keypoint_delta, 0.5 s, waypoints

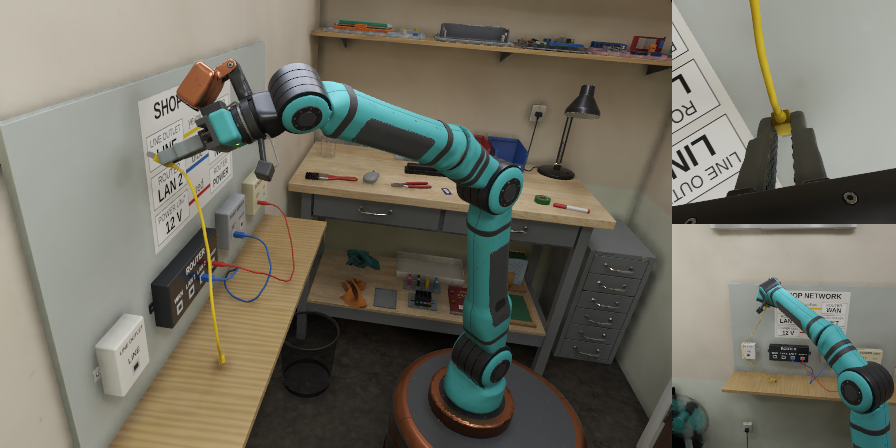R -245 255 715, -89 44 -12, -4 -34 -94, 13. Camera 713, 3 44 90, 100 -7 0

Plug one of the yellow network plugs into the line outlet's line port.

R491630367500496504502512526
